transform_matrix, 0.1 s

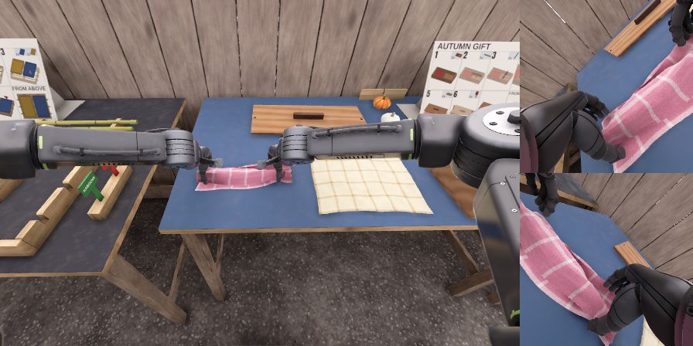R 583 -45 30, 5 1 -100, 97 22 5, 57, tips 12 5 105, 18 73 105, 3 74 105, -11 74 102, -23 75 92. L 573 156 33, 5 0 -100, -100 -1 -5, 57, tips 13 -4 104, 18 -74 105, 3 -75 105, -11 -75 102, -22 -74 92. Base. Head 0 46. Camera 135 1 482, 69 0 -72, 0 -100 0
right matrix: -0.221 0.974 0.046 0.583 0.975 0.221 0.007 -0.045 -0.003 0.046 -0.999 0.030; gripper: 0.057; thumb: 0.012 0.005 0.105; index: 0.018 0.073 0.105; middle: 0.003 0.074 0.105; ring: -0.011 0.074 0.102; little: -0.023 0.075 0.092
left matrix: 0.012 -0.999 0.046 0.573 -1.000 -0.012 -0.002 0.156 0.002 -0.046 -0.999 0.033; gripper: 0.057; thumb: 0.013 -0.004 0.104; index: 0.018 -0.074 0.105; middle: 0.003 -0.075 0.105; ring: -0.011 -0.075 0.102; little: -0.022 -0.074 0.092
base: 0.000 0.000 0.000
head: 0.000 0.800

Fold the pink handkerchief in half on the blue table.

right matrix: -0.264 0.964 0.044 0.581 0.965 0.264 0.009 -0.035 -0.003 0.045 -0.999 0.027; thumb: 0.012 0.006 0.105; index: 0.018 0.074 0.106; little: -0.023 0.076 0.092
left matrix: -0.032 -0.998 0.053 0.574 -0.999 0.032 -0.004 0.146 0.002 -0.054 -0.999 0.032; gripper: 0.056; thumb: 0.013 -0.005 0.104; middle: 0.003 -0.074 0.105; little: -0.023 -0.076 0.092
